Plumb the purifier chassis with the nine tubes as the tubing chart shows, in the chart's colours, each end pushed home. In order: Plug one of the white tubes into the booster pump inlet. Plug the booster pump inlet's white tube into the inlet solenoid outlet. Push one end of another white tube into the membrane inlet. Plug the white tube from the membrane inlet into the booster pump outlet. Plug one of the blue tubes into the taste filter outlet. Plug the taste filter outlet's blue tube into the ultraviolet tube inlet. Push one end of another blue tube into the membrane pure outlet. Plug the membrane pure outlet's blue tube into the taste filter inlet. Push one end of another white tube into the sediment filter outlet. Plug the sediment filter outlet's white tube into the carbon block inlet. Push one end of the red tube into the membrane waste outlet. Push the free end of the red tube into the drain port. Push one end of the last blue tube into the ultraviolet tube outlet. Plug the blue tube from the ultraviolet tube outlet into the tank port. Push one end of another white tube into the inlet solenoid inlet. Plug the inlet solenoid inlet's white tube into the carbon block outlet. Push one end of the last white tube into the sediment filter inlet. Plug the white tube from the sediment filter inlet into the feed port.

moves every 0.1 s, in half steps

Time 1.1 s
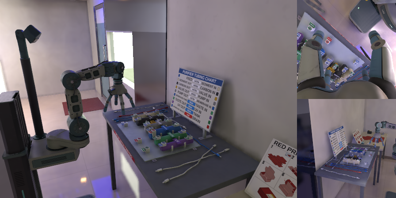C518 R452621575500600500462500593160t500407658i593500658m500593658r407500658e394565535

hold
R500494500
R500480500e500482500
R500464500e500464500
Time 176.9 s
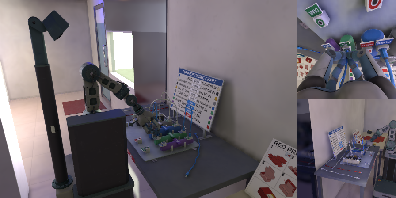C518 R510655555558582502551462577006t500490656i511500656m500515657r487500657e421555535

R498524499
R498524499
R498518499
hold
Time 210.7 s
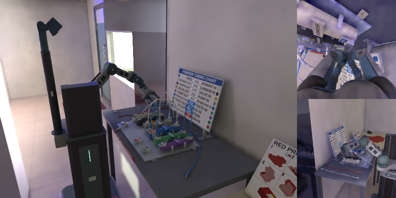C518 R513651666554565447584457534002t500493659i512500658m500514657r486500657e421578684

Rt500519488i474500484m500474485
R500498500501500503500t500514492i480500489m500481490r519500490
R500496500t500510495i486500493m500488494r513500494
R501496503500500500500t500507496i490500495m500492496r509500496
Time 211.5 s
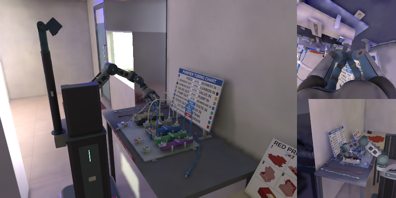C518 R513650668554565447584458533002t500493659i512500658m500514658r487500658e422578685

R502506505
R502510501
R500510500
R498510499
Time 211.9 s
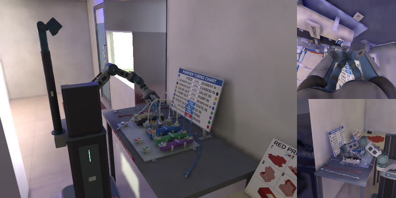C518 R514652669554565447584458534002t500493659i512500658m500514658r487500658e422579685

R498512499
R500510500
hold
hold
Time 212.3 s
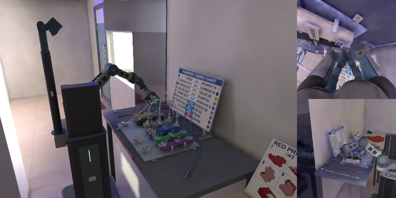C518 R514654669554565447584457534002t500493659i512500658m500514658r487500658e423580686

hold
hold
Rt500506496i491500495m500493496r508500496
Rt500498498i499500497m500498498r501500498
Rt500488499i507500499m500505499r495500499
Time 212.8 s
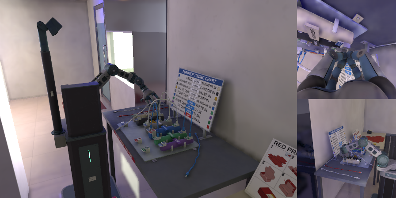C518 R514654669554565447584457534005t500491658i513500658m500515658r486500657e423580686

Rt500486500i509500500m500507500r492500500
Rt500489500i508500500m500506499r492500500
Rm500505500r493500501
hold
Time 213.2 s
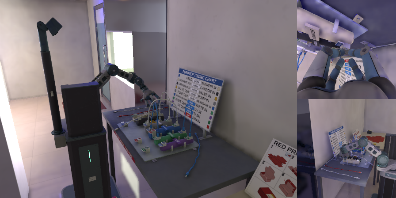C518 R514654669554565447584458534024t500479657i521500657m500522657r478500657e423580686

Rm500501500r499500500
Rm500499500r501500500
hold
R501498498504500501500
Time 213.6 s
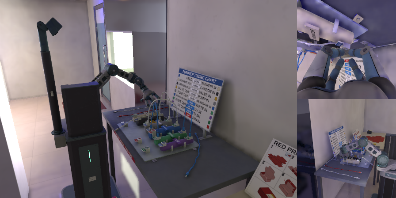C518 R514654669554566447584458533024t500479657i522500657m500522657r478500658e423580686

R501498498511500504500r501500500
R497496492519500506500
R495490485525500508500
R497488481525500508500
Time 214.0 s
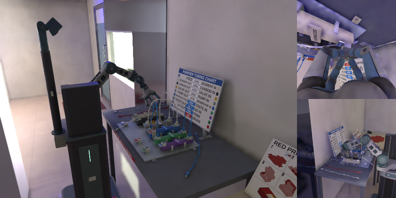C518 R513653667551575457586457527024t500479657i522500657m500522657r478500658e421575680

R504492484521502506500
R507498492515502506500
R505498498507500503500
hold
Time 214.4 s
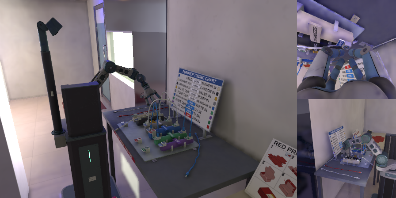C518 R514652665548580464588458523024t500479657i522500657m500522657r478500658e421572675

hold
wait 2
Rt500505500i495500500m500495500r505500500
R502498501
Rm500495500r505500500
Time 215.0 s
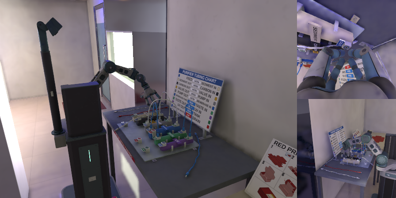C518 R514652666548580464588458523018t500482657i519500657m500519657r481500658e421572675

Rt500505500i495500500m500495500r505500500
Rt500505500i495500500m500495500r505500500
Rt500505500i495500500m500495500r505500500
Rt500505500i495500500m500495500r505500500
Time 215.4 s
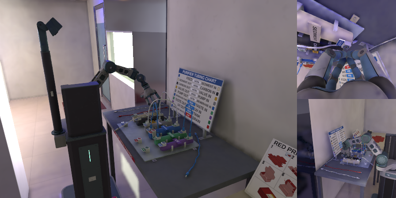C518 R514652666548580464588458523007t500488657i514500657m500514657r487500658e421572675

Rt500505500i495500500m500495500r506500500
Rt500506500i494500500m500495500r506500500
Ri493500499m500494499r507500499
Rt500505497i493500497m500493497r508500496
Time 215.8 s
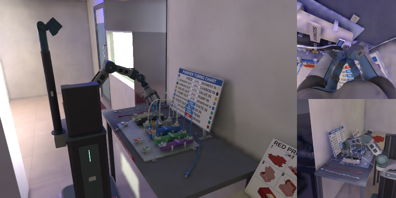C518 R514652666548580464588458523003t500490660i512500660m500511659r489500660e421572675

Rt500508496i491500495m500491496r510500495
hold
Ri491500496
R497500501t500507497
R497500503
Rt500506497i492500496
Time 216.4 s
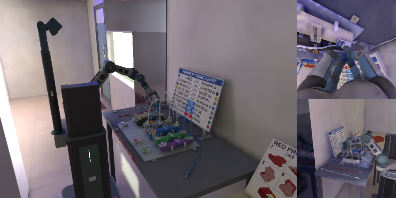C518 R514652666548580464588458523001t500490659i511500659m500511659r489500659e421572675

Rr509500496
hold
Rr508500496
R500502500
R500506500i493500496
R498512499t500505497
R498514499
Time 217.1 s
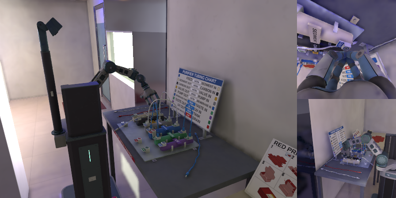C518 R514654666548580464588458523002t500490659i511500659m500511659r489500659e421572676

R500514500m500493496
R500514500t500505497r507500496
R500512500i493500496
hold
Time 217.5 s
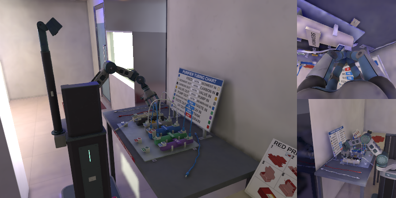C518 R514656666548580464588458523002t500490659i511500659m500511659r489500659e422573676

Rr507500496
Ri494500496
hold
R500502500t500504497
R503506499i494500497r506500496
R503512499
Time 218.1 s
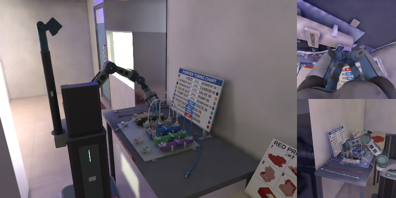C518 R514657666548580464588457523002t500490658i511500657m500510658r489500658e422573676

R501516498t500506498i493500497m500492496r508500496
R501522496t500507497i491500496m500490495r511500495
R501524496t500508497i490500496
R501526496m500489495r512500495
hold
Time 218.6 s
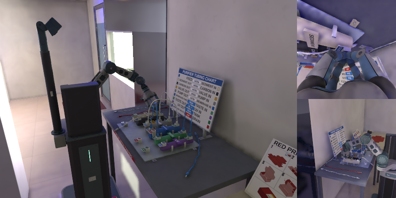C518 R514657666549579464587456523000t500491658i510500657m500510659r489500659e422574676

R501528496
Rt500508497i490500496r512500494
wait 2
R498528499i489500496r513500494
R495530502
R495530502500500504500
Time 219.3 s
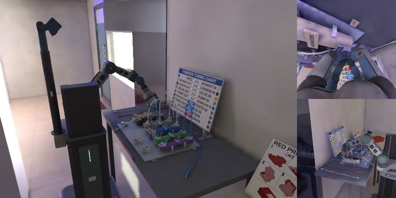C518 R514657666550579464587455523000t500491658i509500658m500511659r489500659e422574676

R496532500t500508496
hold
hold
hold
R504496501i491500496r512500494
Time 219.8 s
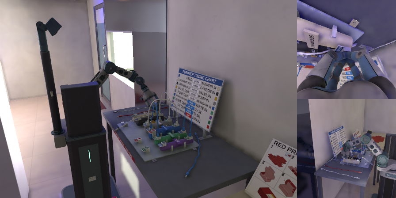C518 R514657666550579464587456522000t500491658i510500658m500511659r489500659e421574676

R502492501t500501498i498500498m500496496r505500496
R502488501t500491499i507500499m500507498r494500498
R498486499t500485500i512500499m500513499r488500498
R497486503t500488500
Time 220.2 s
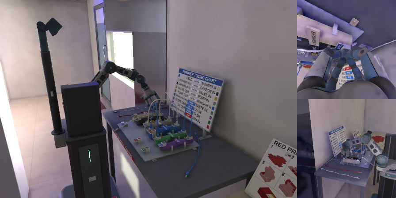C518 R514655666548580464588458523018t500480658i518500657m500518657r483500657e421573676

R493484506502502501500t500493500i508500500
R485456511507508499500r496500500
R479428509514518497500
R470434488528534494500
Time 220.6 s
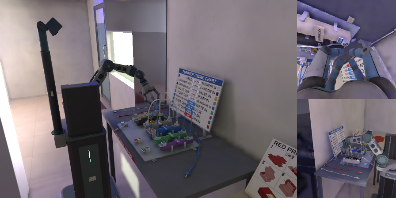C518 R510644668546582466588455511028t500477658i523500658m500523658r477500657e417569675

R466456461541552495500
R468472446547562495500
R471482443548564498500
R470488445546566499500
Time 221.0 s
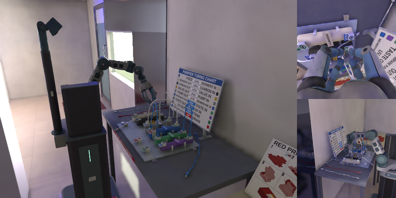C518 R503638658536590477579457456028t500477658i523500658m500524658r477500657e411564666

R472492446545568501500
R472494448543570505500
R472498448540570508500
R472502446537572509500
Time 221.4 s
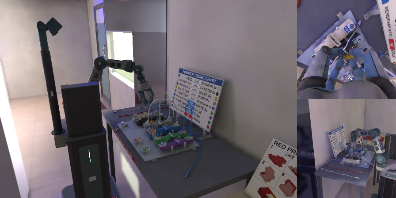C518 R496638647525596490544479413028t500477658i523500658m500524658r477500657e409561658

R472510446534572512500
R473522444531570515500
R476534447529564514500
R483546461523552513500
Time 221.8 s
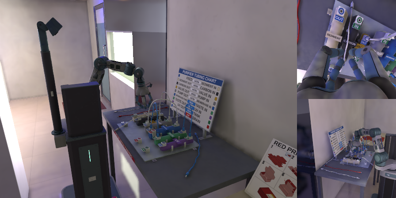C518 R491643636513599502497502400028t500477658i523500658m500524658r477500657e413561651

R491550475515540510500
R496542488509522506500
R498530495504508501500
hold
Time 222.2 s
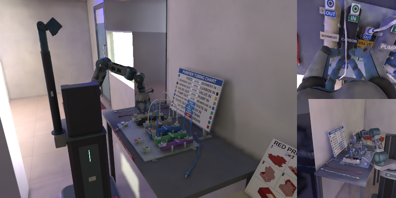C518 R490651634510599506482507402028t500477658i523500658m500524658r477500657e417563647

R500504500
hold
hold
hold
R499510502501500498500
